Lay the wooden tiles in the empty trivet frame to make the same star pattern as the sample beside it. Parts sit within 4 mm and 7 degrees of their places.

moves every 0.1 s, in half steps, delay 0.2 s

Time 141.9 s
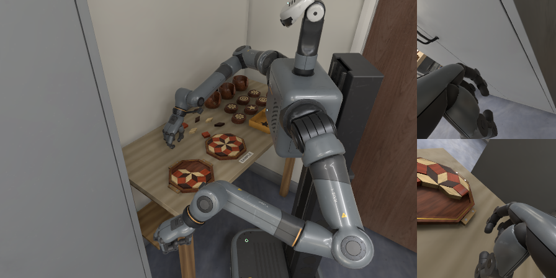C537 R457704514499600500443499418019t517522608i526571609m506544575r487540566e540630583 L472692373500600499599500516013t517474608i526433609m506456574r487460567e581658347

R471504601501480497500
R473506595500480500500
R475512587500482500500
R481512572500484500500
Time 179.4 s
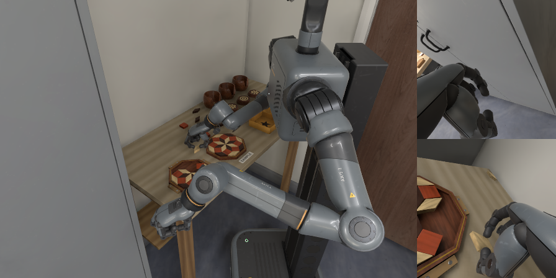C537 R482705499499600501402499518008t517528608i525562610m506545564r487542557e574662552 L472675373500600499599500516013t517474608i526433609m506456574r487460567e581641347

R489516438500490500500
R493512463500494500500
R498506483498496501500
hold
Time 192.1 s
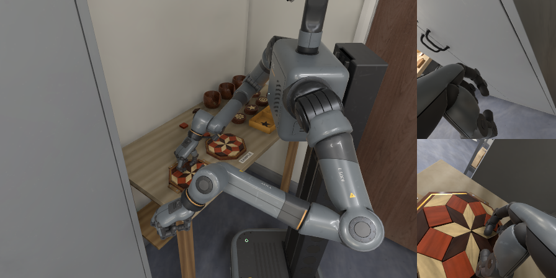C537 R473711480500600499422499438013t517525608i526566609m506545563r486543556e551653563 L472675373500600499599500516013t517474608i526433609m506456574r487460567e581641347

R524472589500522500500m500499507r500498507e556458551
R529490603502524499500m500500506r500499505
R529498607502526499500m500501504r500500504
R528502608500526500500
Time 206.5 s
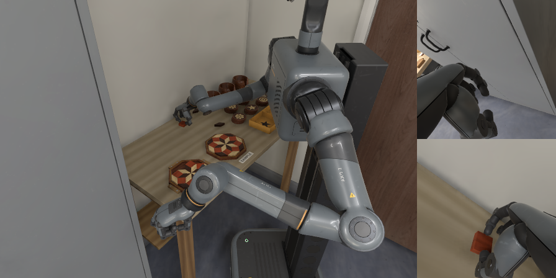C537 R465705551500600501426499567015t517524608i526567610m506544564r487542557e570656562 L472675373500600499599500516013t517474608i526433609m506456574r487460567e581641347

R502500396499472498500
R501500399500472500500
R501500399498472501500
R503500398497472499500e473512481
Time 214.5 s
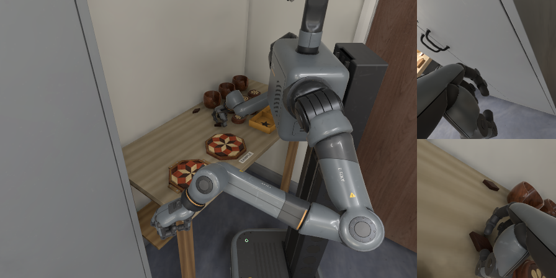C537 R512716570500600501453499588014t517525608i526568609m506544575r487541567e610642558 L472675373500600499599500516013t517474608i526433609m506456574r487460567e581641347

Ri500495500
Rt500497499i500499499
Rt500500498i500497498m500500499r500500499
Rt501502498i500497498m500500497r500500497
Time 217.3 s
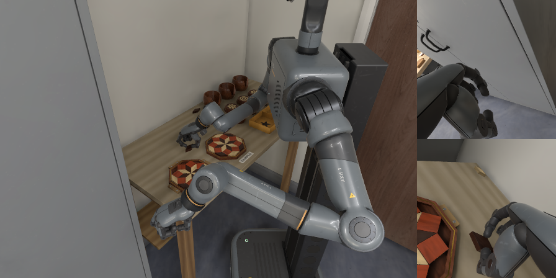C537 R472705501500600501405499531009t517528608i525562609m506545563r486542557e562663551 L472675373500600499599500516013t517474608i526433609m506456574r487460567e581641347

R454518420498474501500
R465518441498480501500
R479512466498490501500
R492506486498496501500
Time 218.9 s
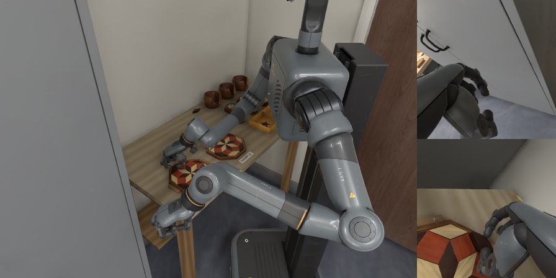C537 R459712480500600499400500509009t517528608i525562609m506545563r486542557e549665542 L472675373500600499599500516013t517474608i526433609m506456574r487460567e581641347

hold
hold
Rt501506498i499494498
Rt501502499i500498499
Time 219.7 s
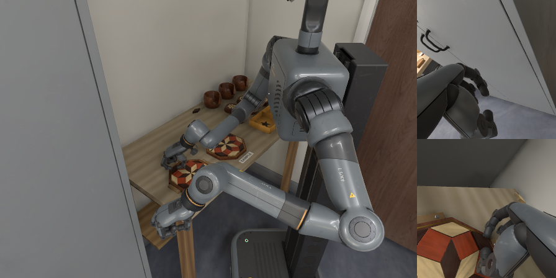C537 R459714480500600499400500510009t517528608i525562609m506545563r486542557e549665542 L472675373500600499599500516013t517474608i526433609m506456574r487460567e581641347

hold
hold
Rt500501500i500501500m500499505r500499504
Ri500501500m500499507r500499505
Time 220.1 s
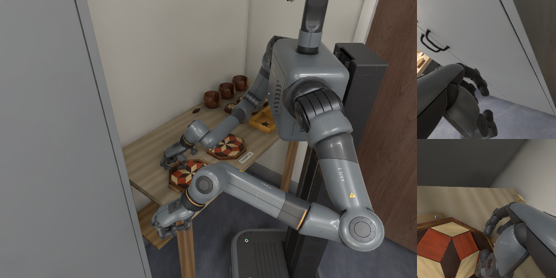C537 R459714480500600499400500510014t517525608i526565609m506545563r486542557e549665542 L472675373500600499599500516013t517474608i526433609m506456574r487460567e581641347

Rr500499505
hold
Rm500500502r500499502
R500498500m500500503r500499503
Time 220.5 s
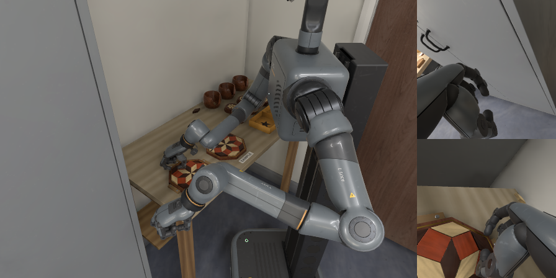C537 R459714480500600499400500510013t517526608i526566609m506544570r487541563e549665542 L472675373500600499599500516013t517474608i526433609m506456574r487460567e581641347

R500486500m500500503
R501472506500502500500t500499500i500502500m500500503r500500502
R507460533500508500500
R511456562502512499500i500501500r500500501
R514470588502516499500e532486549
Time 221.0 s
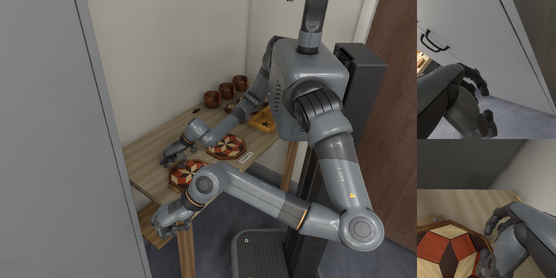C537 R459709481500600498401500511014t517525608i526567609m506544574r487540566e550665543 L472675373500600499599500516013t517474608i526433609m506456574r487460567e581641347

R517488605500516500500
R517498609500516500500
R517500609502516499500
R517500609502518499500e548472546
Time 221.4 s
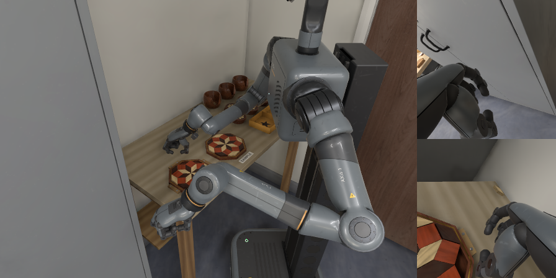C537 R463704500499600499402500522014t517525608i526568609m506544575r487540566e559661554 L472675373500600499599500516013t517474608i526433609m506456574r487460567e581641347

R517500609502518499500e547468545
R517502609502516499500e546468538
R517502609501516502500e546470534
R519500608501516502500e542468531
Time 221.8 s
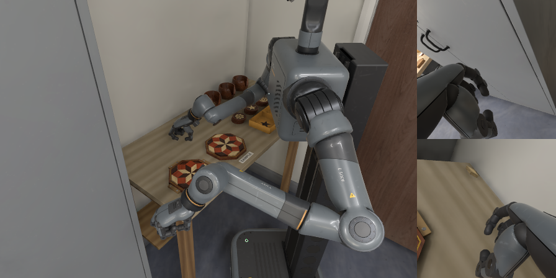C537 R467704524500600499406500534014t517525608i526568609m506544575r487540566e570654563 L472675373500600499599500516013t517474608i526433609m506456574r487460567e581641347

R519500608502516499500e539468529
R517500609502518499500e534470525
R517502609502518499500e532470521
R516502608500516500500
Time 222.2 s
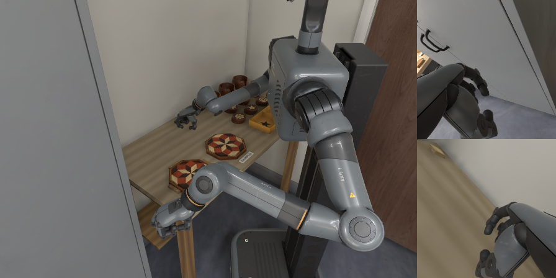C537 R470704545500600500410500544014t517525608i526568609m506544575r487540566e577649569 L472675373500600499599500516013t517474608i526433609m506456574r487460567e581641347

R517500609500512500500
R519500608
R519500608503502501500
R517502609e513460523
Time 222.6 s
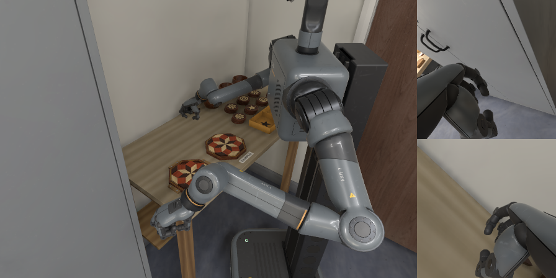C537 R474704569500600499416500554014t517525608i526568609m506544575r487540566e583643573 L472675373500600499599500516013t517474608i526433609m506456574r487460567e581641347

R517504609
R516510603
R515514593
R512512567
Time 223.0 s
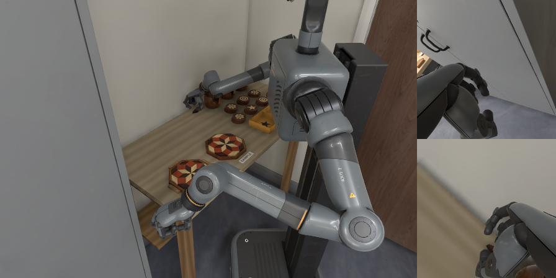C537 R478705596499600500416499555014t517525608i526568609m506544575r487540566e586633578 L472675373500600499599500516013t517474608i526433609m506456574r487460567e581641347

R508508539
R503504519
hold
hold
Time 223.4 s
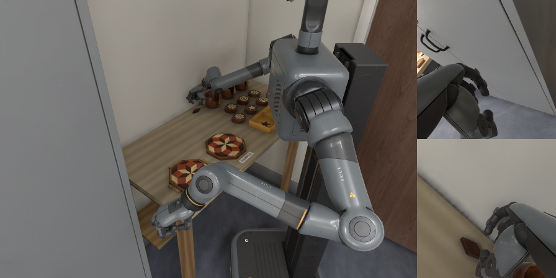C537 R480707608499600500416499555014t517525608i526568609m506544575r487540566e586631579 L472675373500600499599500516013t517474608i526433609m506456574r487460567e581641347

hold
hold
R498506496
R497514490
R496528489499502498500
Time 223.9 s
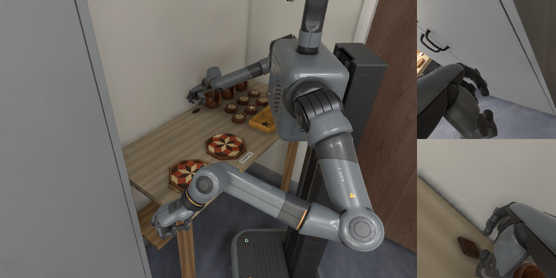C537 R480707609499600501416499555014t517525608i526568609m506544575r487540566e586632579 L472675373500600499599500516013t517474608i526433609m506456574r487460567e581641347

R496536489
R496532493
R499522498
R502510499
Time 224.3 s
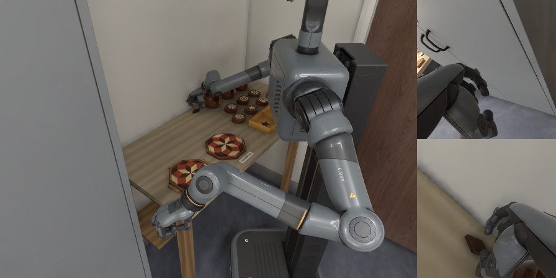C537 R479713607500600500417500555014t517525608i526568609m506544575r487540566e584635577 L472675373500600499599500516013t517474608i526433609m506456574r487460567e581641347

hold
R500500500
Rt501503500i500497500
Rt500505500i499495500
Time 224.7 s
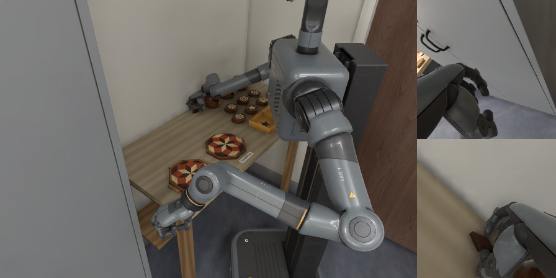C537 R479716606500600500417500555014t517525608i526568609m506544575r487540566e583637576 L472675373500600499599500516013t517474608i526433609m506456574r487460567e581641347

Ri499495500
Rt500503500i500495500
Rt500497500i500499500
Rt501500499i500497498m500500499
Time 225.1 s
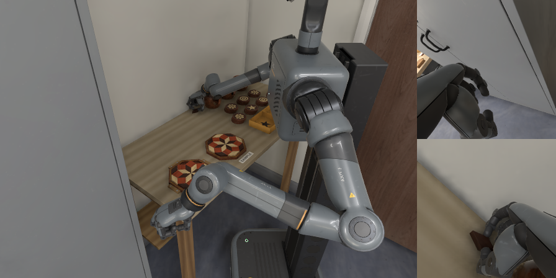C537 R479716606500600500417500555008t517529608i525563609m506544575r487540566e583637576 L472675373500600499599500516013t517474608i526433609m506456574r487460567e581641347

Rt501502498m500500497r500500498
Rt501504499i500496499r500500497
Rt500504499i500496499m500500497
Rt500504499i500494498m500500497r500500497
Rt500506498m500500497r500500497
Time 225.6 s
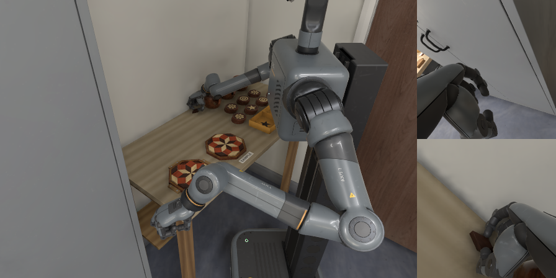C537 R479716606500600500417500555008t518528607i525562609m506544572r487540565e583637576 L472675373500600499599500516013t517474608i526433609m506456574r487460567e581641347

R500498500i499493497m500500497
R500488500t501507497m500500497r500500497
R499472498500496500500t501508497i499492496m500500497
R494454485500484500500
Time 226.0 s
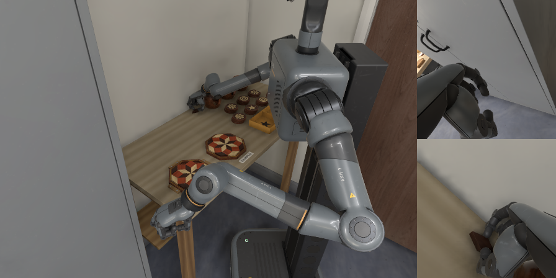C537 R479715606500600500417500555008t517528608i525562609m506544569r487540561e583637577 L472675373500600499599500516013t517474608i526433609m506456574r487460567e581641347

R487446468500470500500m500501498r500501498e502444529
R480460447500464500500e494448526
R474482432500462500500e483466519
R475496425500462500500m500500499r500501499e478476514
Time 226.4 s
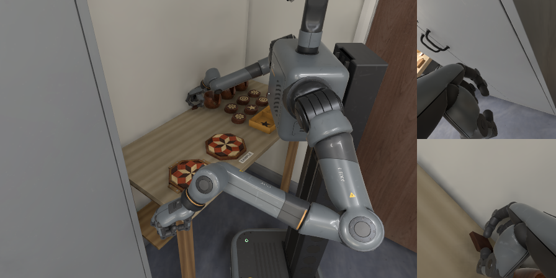C537 R478707603500600500411500545008t517528608i525561609m506544565r487541559e585630580 L472675373500600499599500516013t517474608i526433609m506456574r487460567e581641347

R475498425498462501500e476482511
R479500425497462499500e474484510
R481500424497462499500e469484510
R484498422500462500500e471484509
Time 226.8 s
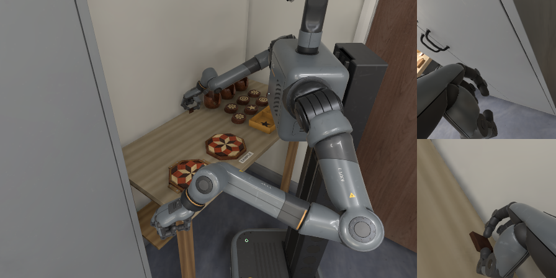C537 R472705587500600501402500518009t517528608i525561609m506545564r487542557e580624584 L472675373500600499599500516013t517474608i526433609m506456574r487460567e581641347

R488498420500462500500e473484508
R490500421498462501500e470486507
R491500422498464501500e466490505
R495498421498464501500
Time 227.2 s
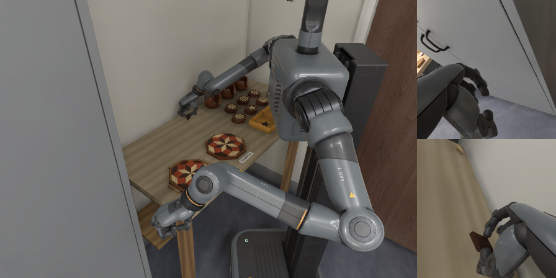C537 R469705568500600501401500486008t517528608i525561609m506545564r487542557e573620586 L472675373500600499599500516013t517474608i526433609m506456574r487460567e581641347

R497498420499462498500
R499500420499462498500
R501498419498462501500
R504500420498462501500
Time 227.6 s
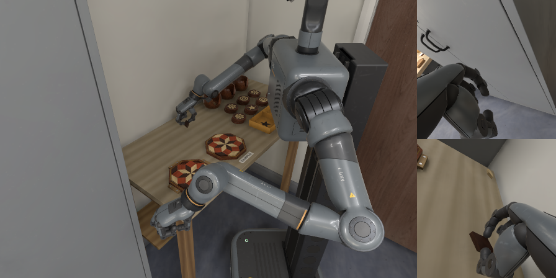C537 R467705551500600500409501459008t517528608i525561609m506545564r487542557e565619586 L472675373500600499599500516013t517474608i526433609m506456574r487460567e581641347

R507498421500462500500
R511498421500462500500
R513498420499462498500
R514498422499462498500
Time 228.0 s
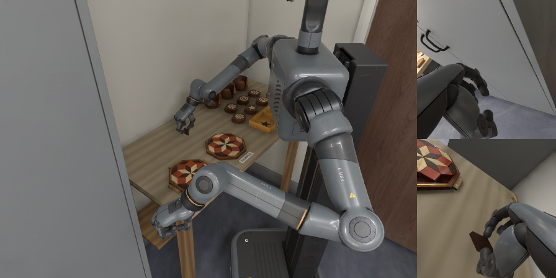C537 R468704534500600501424500435008t517528608i525561609m506545564r487542557e559620585 L472675373500600499599500516013t517474608i526433609m506456574r487460567e581641347

R517498422498462501500
R519500423498462501500
R522502424500464500500
R525504425500464500500
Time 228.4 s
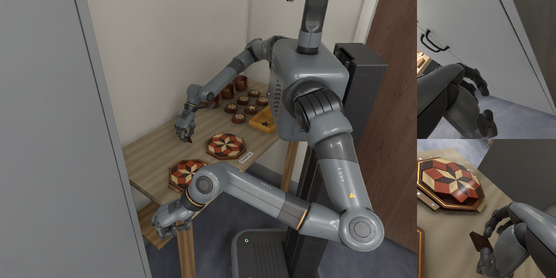C537 R472704517500600500446500416008t517528608i525561609m506545564r487542557e552624583 L472675373500600499599500516013t517474608i526433609m506456574r487460567e581641347

R527508425499462498500
R528512427499462498500
R529514432500464500500
R522514449500472500500
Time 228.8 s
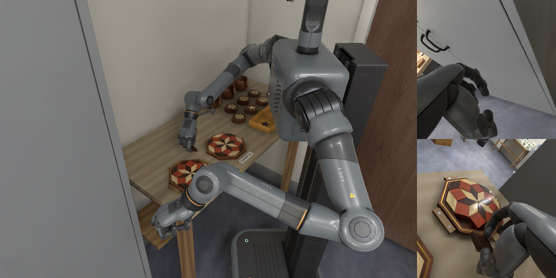C537 R476706502500600500468500405008t517528608i525561609m506545564r487542557e546629580 L472675373500600499599500516013t517474608i526433609m506456574r487460567e581641347

R516510466500482500500
R510506485500492500500
hold
hold
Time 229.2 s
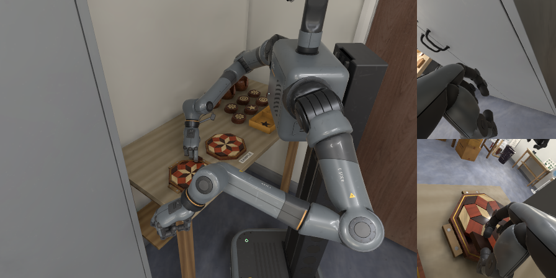C537 R481709491500600501489501401008t517528608i525561609m506545564r487542557e541634575 L472675373500600499599500516013t517474608i526433609m506456574r487460567e581641347

R499504503498500501500
R500510504
R501514502
R502512499
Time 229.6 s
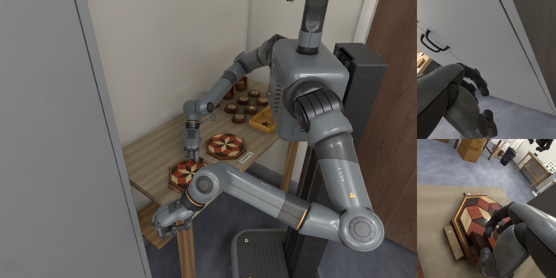C537 R482709490500600500490500400008t517528608i525561609m506545564r487542557e541634575 L472675373500600499599500516013t517474608i526433609m506456574r487460567e581641347

R501510497
R500508496
R500508496
R499508498
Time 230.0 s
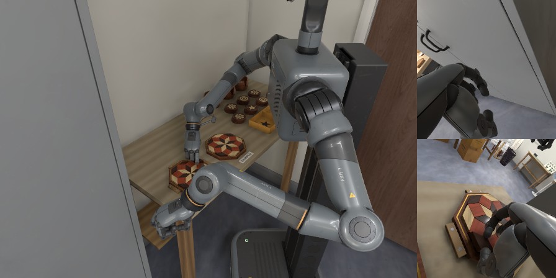C537 R482712490500600500490500401008t517528608i525561609m506545564r487542557e541636574 L472675373500600499599500516013t517474608i526433609m506456574r487460567e581641347

R500506500
hold
hold
Rt501506498i500493497r500501500
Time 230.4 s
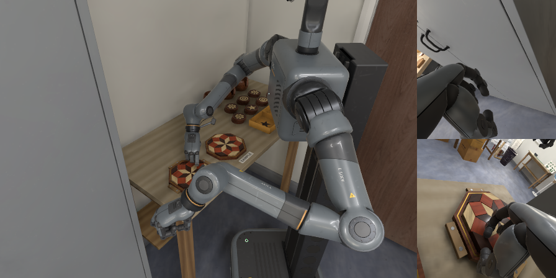C537 R482713490500600500490500401008t517528608i525561609m506545564r487542557e541636573 L472675373500600499599500516013t517474608i526433609m506456574r487460567e581641347

Rt500502499i500498499r500501500
Rt500499500i500501500r500499500
Rt500498500i500502500r500499500
Rt500497500i500503500
Rt500497500i500503500
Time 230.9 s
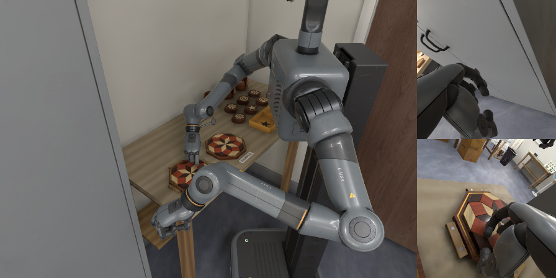C537 R482713490500600500490500401010t517527608i525562609m506545564r487542557e541636573 L472675373500600499599500516013t517474608i526433609m506456574r487460567e581641347

Rt500499500i500503500
hold
Ri500501500
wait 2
R500492500 L502500512500504500500
R500480500 L502500529500510500500
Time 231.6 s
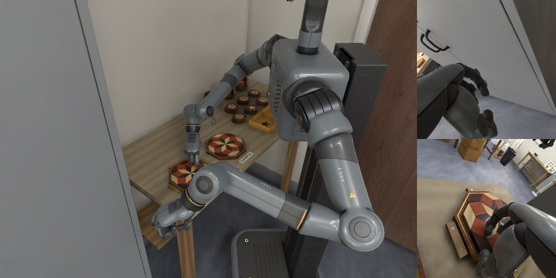C537 R482713490500600500490500401014t517525608i526566609m506545564r487542557e541636573 L472675373500600499599500516013t517474608i526433609m506456574r487460567e581641347

R500458500t500501500i500501500m500499504r500499504 L503500555500520500500
R501442502m500500506r500499505 L503502576500528500500
R501436502m500500506r500498506 L499502590500534500500
R500438500m500500506r500499506 L493502595500536500500
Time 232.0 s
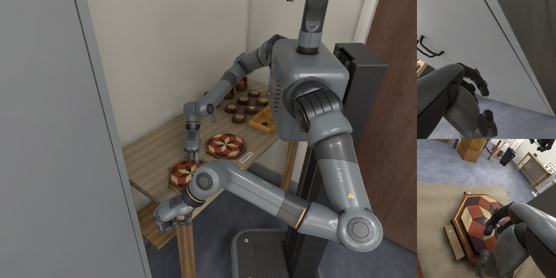C537 R482709490500600500490500401013t517525608i526566609m506544565r487541558e541634575 L473675379500600499600500508013t517474608i526433609m506456574r487460567e579641347

R500454500m500500505 L484502596502536499500
R498472501 L474502594502536499500
R498488501m500500502 L467502594503532501500
L462504592503524501500
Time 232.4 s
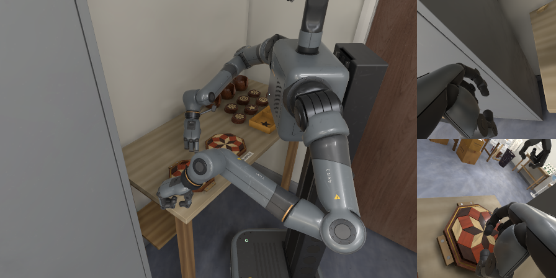C537 R482696490499600500490500401013t517526608i526567609m506544574r487540566e541628578 L471676402500600499598500479013t517474608i526433609m506456574r487460567e566643347

R500500500 L458510585502514499500
Rr500500501 L456514574
L465512553
L478508530
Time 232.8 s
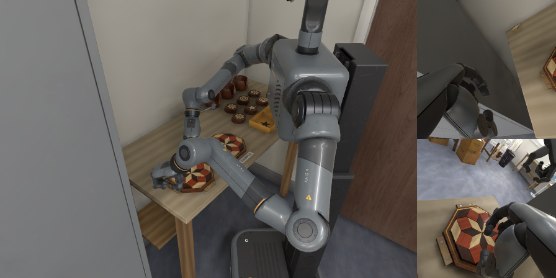C537 R482695490500600500490500401013t517526608i526567609m506544575r487540566e541628578 L463678420501600500593499464013t517474608i526433609m506456574r487460567e549649354

L491504512
L497502504
L500500500
hold
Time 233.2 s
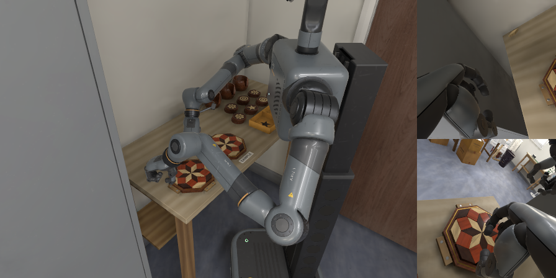C537 R482695490500600500490500401013t517526608i526567609m506544575r487540567e541628578 L458679426500600500593500464013t517474608i526433609m506456574r487460567e545650357

hold
B501500494
B501500483
B502500468
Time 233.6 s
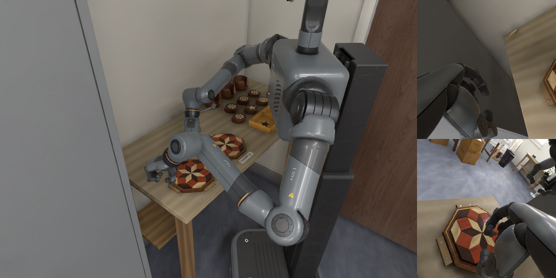C537 R482695490500600500490500401013t517526608i526567609m506544575r487540567e541628578 L458679426500600500593500464013t517474608i526433609m506456574r487460567e545650357

R500500504 L500500504 B503500455
B504500445
B505500437
R501500502500502500500 B506500431
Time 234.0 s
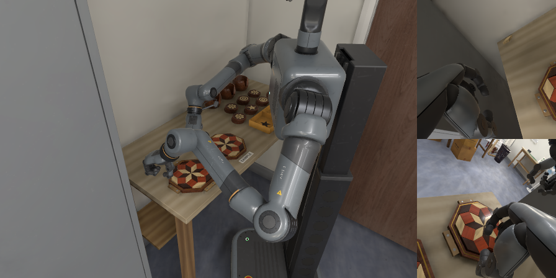C537 R484694500500600500480500402013t517526608i526567609m506544575r487540567e554628583 L455679440500600500589500455013t517474608i526433609m506456574r487460567e531650363

B506500426
B506500423
L501498502 B506500423
B506499424
